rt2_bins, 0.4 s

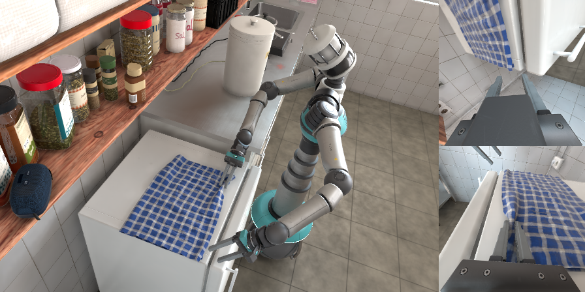R 303 383 865, 4 87 -49, 100 -3 4, 12. L 212 718 906, 70 24 -67, -70 9 -70, 44. Camera 116 1299 1926, 18 -72 -67, -93 -35 12

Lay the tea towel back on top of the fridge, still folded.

0 131 130 144 129 128 128 239 128 128 128 128 128 128 116
